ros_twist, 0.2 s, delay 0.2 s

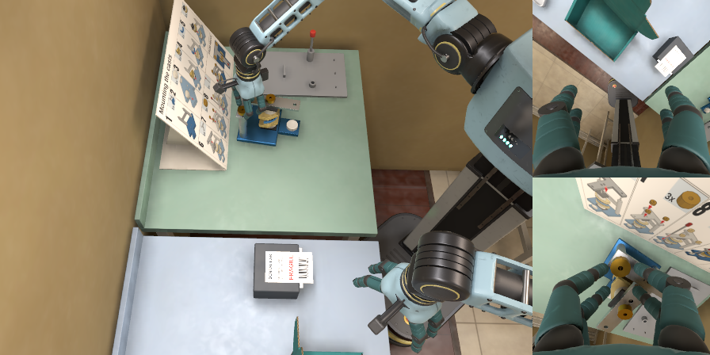R 350 -583 145, 0 0 -100, -24 -97 0, 32, tips 18 -24 131, 19 24 131, -19 24 131, -19 -24 131. L 519 32 386, 0 0 -100, 0 -100 0, 112, tips 19 66 131, 19 -66 131, -19 -66 131, -19 66 131. Camera 799 17 1139, -31 -35 -88, -78 63 2

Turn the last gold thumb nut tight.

right_twist: {linear: {x: 0.020, y: -0.026, z: 0.001}, angular: {x: 0.01, y: 0.00, z: 1.81}}
right_gripper: {position: 0.032}
right_thumb: {thumb_x: 0.000, thumb_y: 0.000, thumb_z: 0.000}
right_index: {index_x: 0.000, index_y: 0.000, index_z: 0.000}
right_middle: {middle_x: 0.000, middle_y: 0.000, middle_z: 0.000}
right_ring: {ring_x: 0.000, ring_y: 0.000, ring_z: 0.000}
left_twist: {linear: {x: 0.000, y: 0.000, z: 0.000}, angular: {x: 0.00, y: 0.00, z: 0.00}}
left_gripper: {position: 0.112}
left_thumb: {thumb_x: 0.000, thumb_y: 0.000, thumb_z: 0.000}
left_index: {index_x: 0.000, index_y: 0.000, index_z: 0.000}
left_middle: {middle_x: 0.000, middle_y: 0.000, middle_z: 0.000}
left_ring: {ring_x: 0.000, ring_y: 0.000, ring_z: 0.000}
